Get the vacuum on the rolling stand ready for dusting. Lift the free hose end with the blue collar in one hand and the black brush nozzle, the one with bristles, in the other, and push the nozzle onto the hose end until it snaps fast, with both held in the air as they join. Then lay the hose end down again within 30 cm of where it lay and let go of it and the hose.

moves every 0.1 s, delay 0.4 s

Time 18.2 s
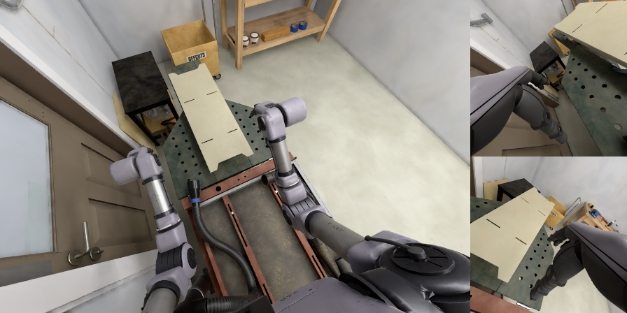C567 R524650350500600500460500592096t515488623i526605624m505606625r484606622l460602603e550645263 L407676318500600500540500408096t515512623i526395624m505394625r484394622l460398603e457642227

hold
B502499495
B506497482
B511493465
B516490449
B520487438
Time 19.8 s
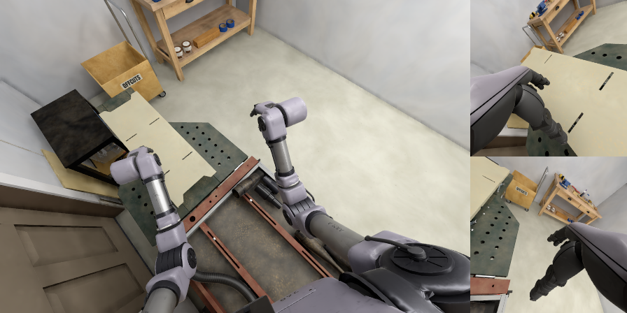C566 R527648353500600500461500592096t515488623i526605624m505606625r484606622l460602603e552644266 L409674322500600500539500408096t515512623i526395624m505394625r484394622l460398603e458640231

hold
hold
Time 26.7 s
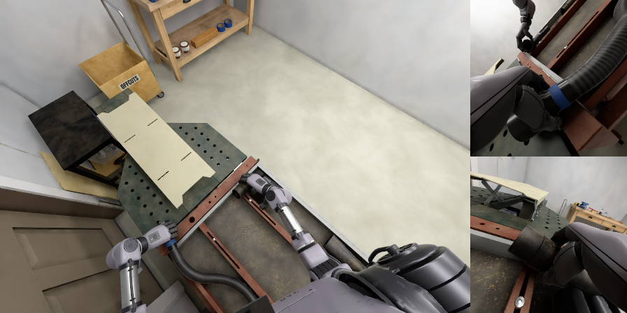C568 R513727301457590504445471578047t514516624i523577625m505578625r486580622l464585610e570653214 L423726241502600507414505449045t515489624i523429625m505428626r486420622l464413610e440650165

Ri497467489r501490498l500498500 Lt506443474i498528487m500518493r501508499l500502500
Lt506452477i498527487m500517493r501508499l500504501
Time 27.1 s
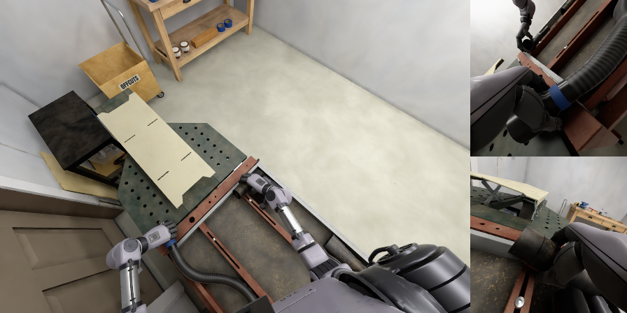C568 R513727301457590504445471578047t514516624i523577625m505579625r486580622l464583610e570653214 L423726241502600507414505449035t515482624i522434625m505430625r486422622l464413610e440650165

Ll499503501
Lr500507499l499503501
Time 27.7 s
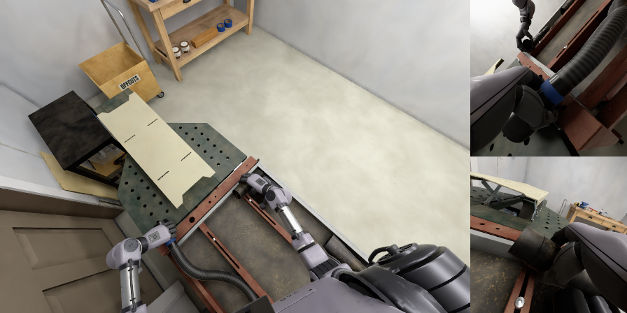C568 R513727301457590504445471578047t514516624i523577625m505578625r486580622l465582610e570653214 L423726241501600507414505449021t516473622i522438623m505437624r487428621l464415610e440650165

R499478500t508556473l499498500 L501479501m500514494l499502500
R497469501501499500500 L501471502500501499500t505456478l499502500
R494461504502498501500 L503463506501502499500l499503501
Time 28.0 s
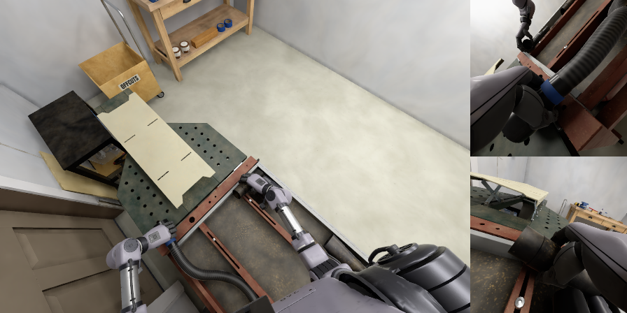C568 R513727302457590504445471578047t514516624i523577625m505578625r486580622l465582610e570653214 L423725241501600507414505449021t516473622i522438623m505437624r487428621l464415610e439650165

R490458507504496502500l499498500 L506460513502503498500l499504501
R484457512506493503500l499497500 L510462520504504497500l499504501
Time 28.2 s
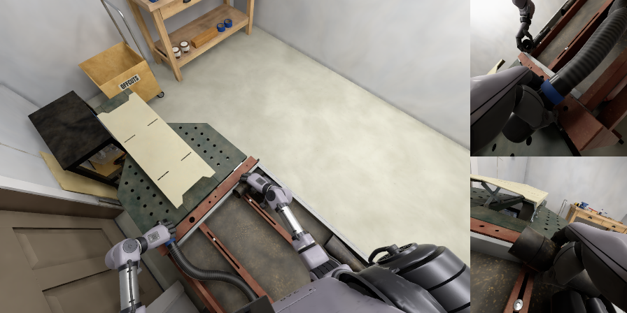C568 R513724302457590504445471578047t514516624i523577625m505578625r486580622l465582610e570653212 L423722241501600507414505449020t515473622i522438623m505438624r487429621l464416610e439649163

R478457516509491504500 L513463527505506497500l499504501
R473457519510489506500l499497500 L516464533506507496500l499504501
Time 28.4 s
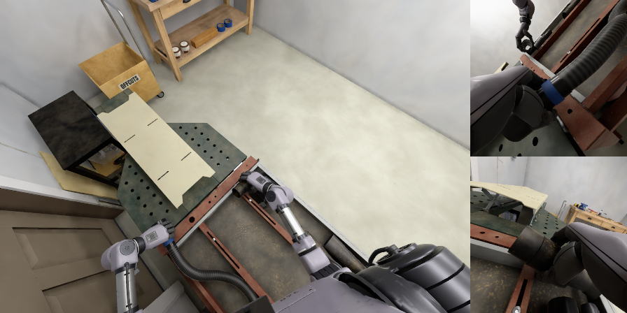C568 R513716302457590504444470577047t515516624i523577625m505578625r486580621l465582609e570653210 L423715242502600507413505450020t515473622i522438623m505438624r487429621l464415610e437648161

R471459519511489506500l499497500 L517467535507508496500l499504501
R471460520511488506500l499497500 L518469536507508496500l498504501
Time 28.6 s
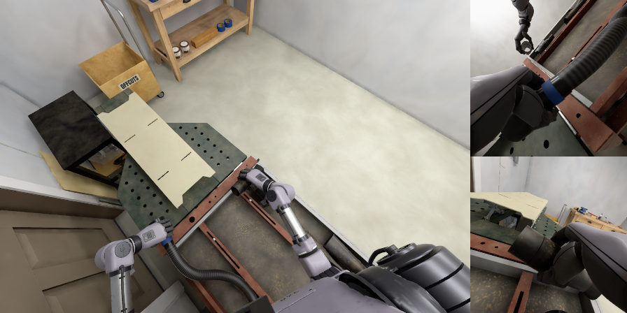C568 R510708303456589506442467575047t515516624i523577625m505578625r486579621l465581609e569653210 L425707245503600509412507452020t515473622i522438623m505438624r487429621l464415610e436648162

R470462520511488506500l499496500 L518470537507508496500l498504501
R470464521511488506500l499496500 L519471538508508496500i498526489l498504501
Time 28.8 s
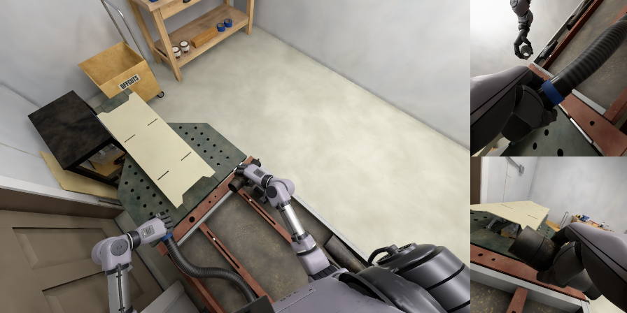C568 R505699307452588508438460568047t516516624i523577625m505578625r486579621l465581609e567653213 L428699251505599513410510457020t515473622i522438623m505438624r487429621l464414610e437649166

R468464522512487506500l500496501 L520472540508509495500l498504501
R468466522512487506500l500496501 L519475540508509495500l498504501
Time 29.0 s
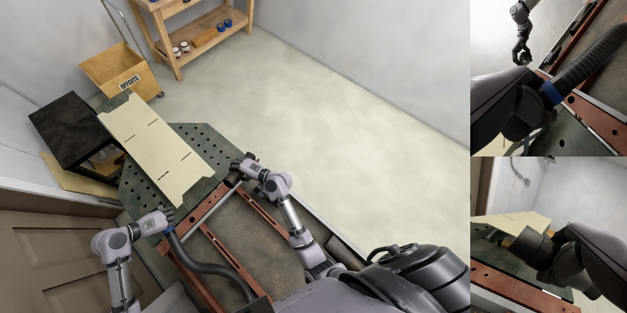C568 R499690311448585511435452559047t516516624i523577625m505578625r486579621l465581609e564654218 L432693258509598518408515463020t515473622i522438623m505438624r487429621l464414610e439651173

R469468522512487506500t505556473l499496500 L520477541508509496500t507457479l498504501
R469471522512487506500l499498500 L521479541508509496500l498504501
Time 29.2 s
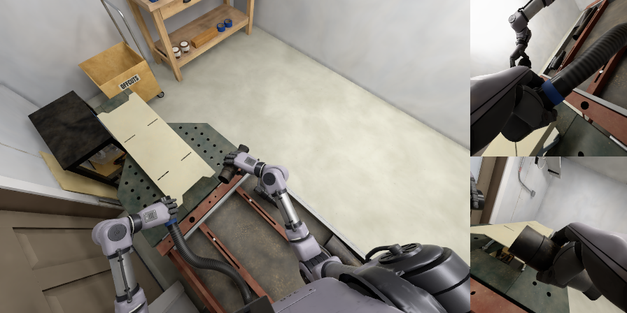C568 R492682315444582513432445549047t516516624i523577625m505578625r486579621l465580609e561655224 L436686266512597523407519469020t515473622i522438623m505438624r487429621l464413610e441653182

R469473522512487506500l499498500 L521481541508509495500l498504501
R468475522512487507500l499496500 L520483542508509495500m500512494l498504501
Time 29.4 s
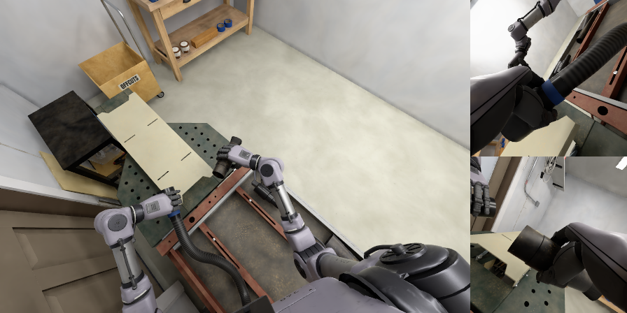C568 R485675320439578515430439537047t516516624i523577625m505578625r486579621l465580609e557655232 L440681275517595528405523477019t515473622i522438623m505438624r487429621l464413610e444653191

R469478522511488506500l499496500 L518486538507508496500l498504501
R469481522512488506500l499496500 L517488535506507496500l498504501
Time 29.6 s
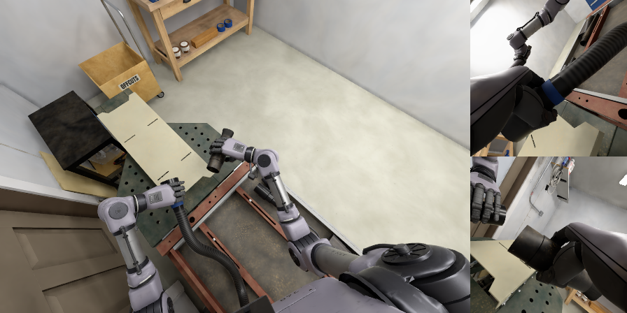C568 R479668324435574515430433525047t516515624i523577625m505578625r486579621l465580609e554654240 L445676283521592532405527485019t515473622i522438623m505438624r487430621l464413610e448652200

R468482523512487506500l499495501 L513491528505506497500l498504501
R469484522511488506500l499495501 L508493519504504498500l498503501
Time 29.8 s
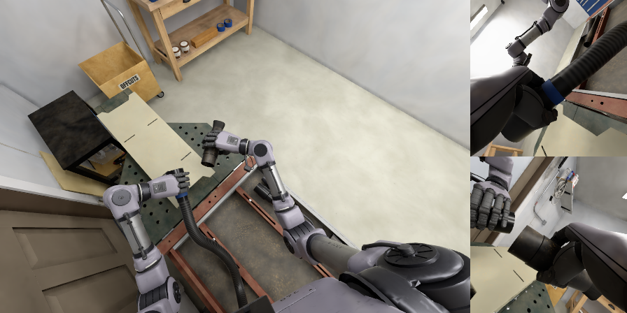C568 R472662329430570515431428513047t515516624i523577625m505578625r486579621l465581609e550652248 L449672292526590536405530493019t516473622i522438623m505438624r487430621l464413610e450650209

R469485521511489506500i498469490l499496501 L507496511t504457479r500505499l498502500
R472488518510490505500i498473491r501489498l499496500 Lm500511495l498503500
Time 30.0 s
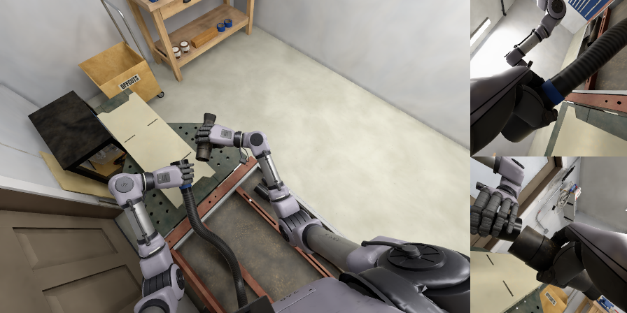C568 R465658334426566514434425500047t516515624i523577625m505578625r486579621l465580609e546648257 L453670300531587539406533501020t516473622i522438623m505438624r487430621l464413610e452648217

R479492514508492503500t506552476m500481494r501489498l499497500 Ll498503501
R486494510505495502500l498497500 Ll498503501
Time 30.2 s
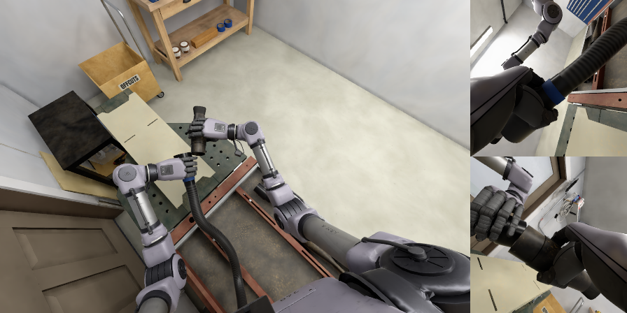C568 R459654338422561512438423487046t513515624i523574625m505577625r486580622l465581609e542643267 L455668305534585541406534505019t517473622i522438623m505439624r487432620l464414610e452646221

R493497506503497501500l499496500 Ll498503500
R497498502l499496500 Lt503458480r500504499l498503501
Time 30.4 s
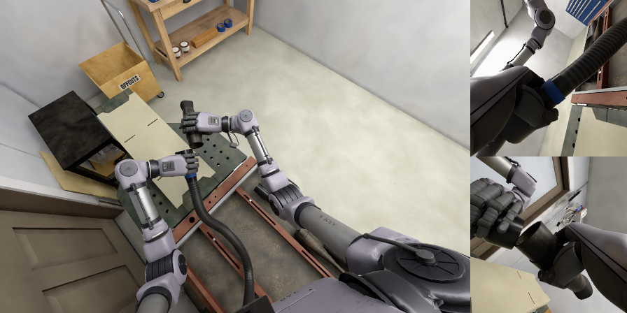C568 R452651342418557511443422476040t515519623i523572624m505577625r486580621l465580609e538637275 L457667307535584542407535507019t517473622i522438623m505439624r487433620l464413610e453646222

R500499501500500500500t505552476l498496500 Ll498503501
R500500500l498495500 Lt505458480l498503501
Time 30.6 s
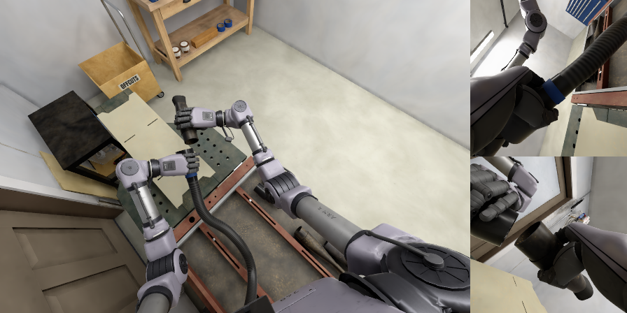C568 R448649345417554509446422469040t516519623i523572624m505577625r486580621l465580609e536632280 L457667307534584542407535507019t517473622i522438623m505439624r487433620l464414610e453646222

Rt504552476l498495500 Li498525490l498504501
Rl498495501 Ll498504501
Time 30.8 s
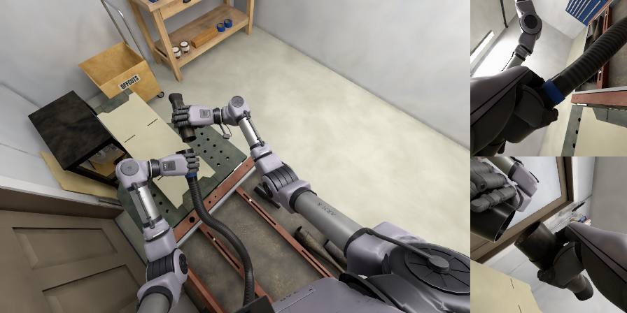C568 R447649346416554508447422467040t516519623i523572624m505577625r486579621l465579609e535630282 L457667307534584542407535507019t516472622i522438623m505439624r487432621l464414610e453646222

Rl498495501 Ll498504501
Rl498495501 Ll498504501
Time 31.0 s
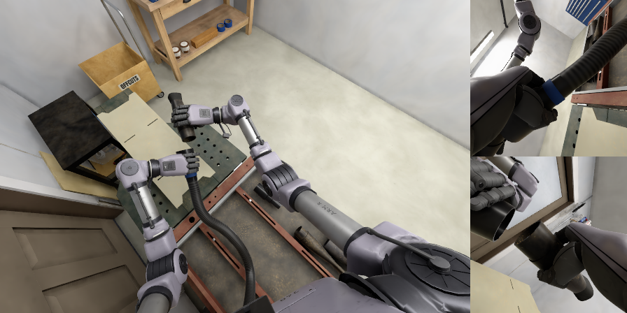C568 R447649346416553508447422467040t516519623i523572624m505577625r486579621l465579609e535630282 L457667307534584542407535507019t515473622i522438623m505439624r487432621l463412609e453646222

Rl498496500 Ll498504501
Ri498474492l498497500 Ll498504501
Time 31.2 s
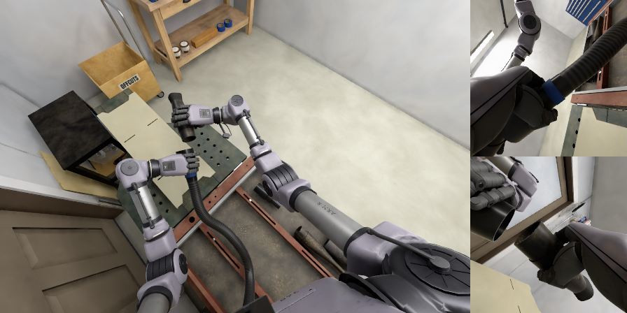C568 R447649346416553508447422467040t516519623i523572624m505576625r486579621l465579609e535630282 L457667307534584542407535507019t516473622i522438623m505439624r487432621l463412609e453646222

R499499499501499500500l498497500 Lt504458480l499503501
R493499495504497501500l498496500 Ll499503501
R488499491507494502500l498495500 Ll499503501
R485499489509493502500l498495500 Ll499503501
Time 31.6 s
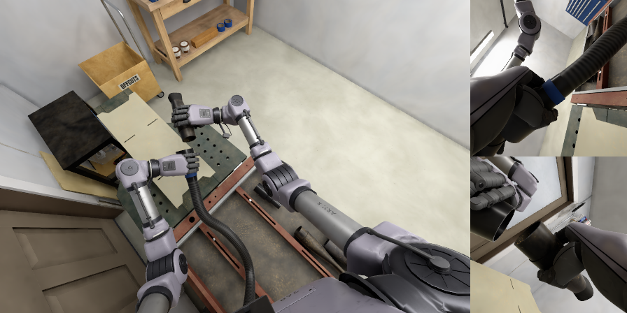C568 R447649346416554508447422467040t516519623i523572624m505576625r486579621l465579609e535631282 L457667307534584541407535507019t516473622i522438623m505440624r487432621l463412609e453646222

R485499488510493502500t503552476l498495500 Ll499503501
R485499489509493502500l498495501 Lr500505499l499503501
